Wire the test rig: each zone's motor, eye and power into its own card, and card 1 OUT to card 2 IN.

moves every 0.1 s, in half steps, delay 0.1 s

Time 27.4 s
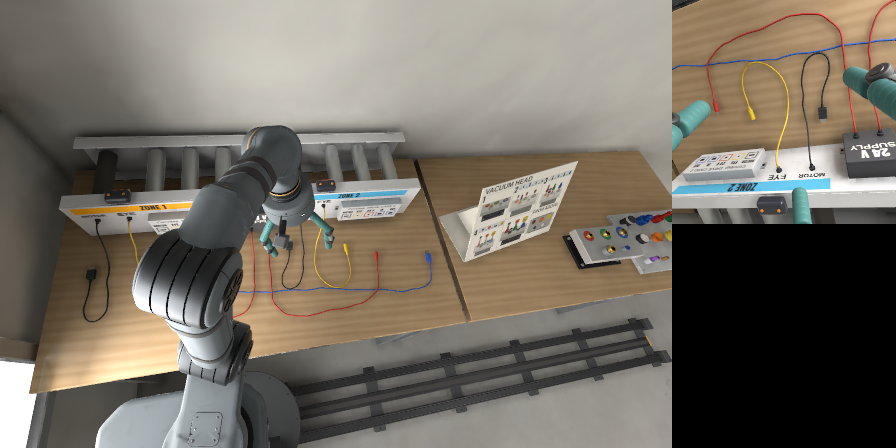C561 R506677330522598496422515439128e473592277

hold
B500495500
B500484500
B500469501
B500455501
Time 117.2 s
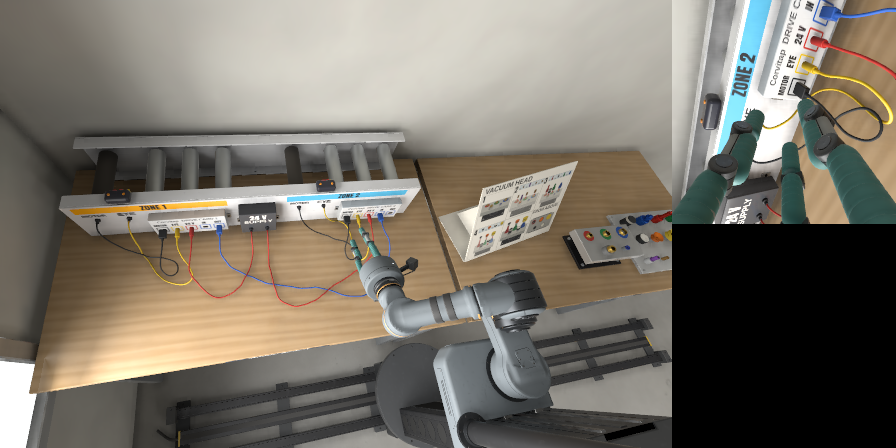C561 R552712347485551585590542490038e615649292

hold
hold
hold
hold
hold
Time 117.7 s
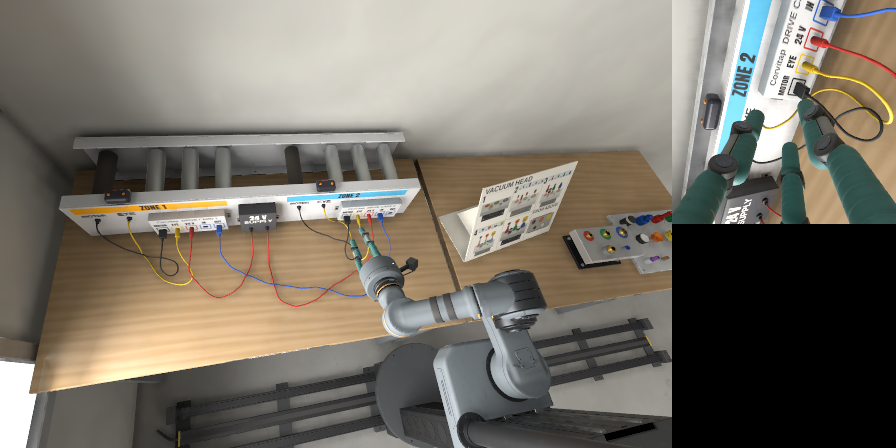C561 R552712347485551585590542490038e615649292

done
